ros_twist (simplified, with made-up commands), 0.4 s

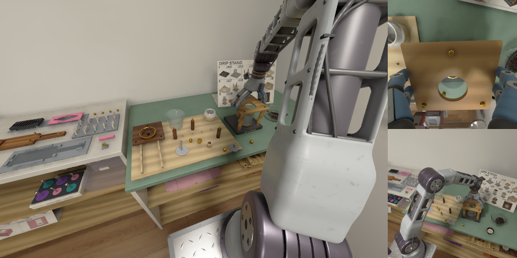R 797 -302 937, 1 0 -100, 0 -100 0, 126, tips 18 -85 140, 18 85 139, -18 85 139, -18 -85 139. Head -18 43. Camera 315 164 1313, 70 -23 -68, -31 -95 0

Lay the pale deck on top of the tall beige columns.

twist: {linear: {x: 0.001, y: -0.001, z: -0.019}, angular: {x: 0.00, y: 0.00, z: 0.00}}
gripper: {position: 0.126}
thumb: {thumb_x: 0.000, thumb_y: -0.088, thumb_z: -0.025}
index: {index_x: 0.000, index_y: 0.131, index_z: -0.025}
middle: {middle_x: 0.000, middle_y: 0.143, middle_z: -0.027}
ring: {ring_x: 0.000, ring_y: -0.135, ring_z: -0.026}
head: {pan: 0.00, tilt: 0.00}
